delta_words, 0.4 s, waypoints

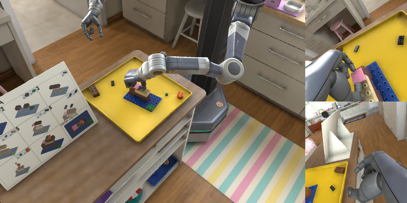R -263 751 1047, 44 57 -69, -84 0 -54, 23, tips 15 20 125, 15 73 125, 7 44 74, -10 41 66, -22 39 59. L -54 845 796, 1 100 2, 87 0 -50, 16, tips 17 -25 106, 17 -67 108, 6 -44 68, -10 -42 60, -21 -41 54. Base. Camera 916, 2 77 64, 100 -3 0

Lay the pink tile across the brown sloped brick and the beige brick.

R right 0 open 1t500500500i500500500m500500500r500500500l500500500 L down 11 close 3t500499499i501504498m500500499r500500500l500500500 B500500500
